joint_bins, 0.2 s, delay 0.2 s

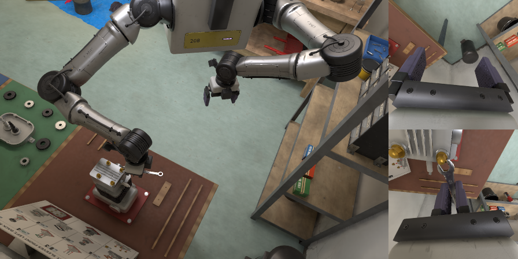R joints 43 56 -52 112 66 -96 -24, 456 -321 246, 0 -1 -100, -94 35 0, 12. L joints 107 7 -116 138 -96 61 -52, 250 12 319, 0 0 -100, 0 100 0, 94. Torso joints 518. Base. Camera 877 -327 1164, -50 21 -84, 22 97 12

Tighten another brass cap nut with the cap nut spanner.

127 128 130 125 128 128 137 0 128 128 128 128 128 128 128 255 128 128 128 128
